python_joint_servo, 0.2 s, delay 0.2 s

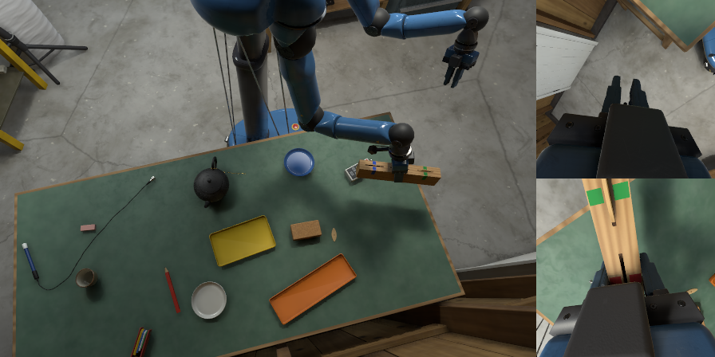R joints 14 9 113 -3 -102 -23, 524 -336 149, 31 -13 -94, 12 -98 18, 44. L joints -11 36 86 22 -107 -103, 638 29 240, 15 -39 -91, -81 48 -34, 18. Torso joints 761. Base. Camera 183 -862 1286, -9 32 -94, 97 26 0
right.servo_j([0.239, 0.163, 1.968, -0.054, -1.786, -0.410])
right.gripper.move(0.044)
left.servo_j([-0.187, 0.634, 1.501, 0.385, -1.873, -1.803])
left.gripper.move(0.018)
torso.move(0.761)
base.move(0.000, 0.000, 0.000)

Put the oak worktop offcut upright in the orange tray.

right.servo_j([0.361, 0.161, 1.981, -0.068, -1.821, -0.250])
right.gripper.move(0.028)
left.servo_j([-0.187, 0.632, 1.504, 0.385, -1.874, -1.803])
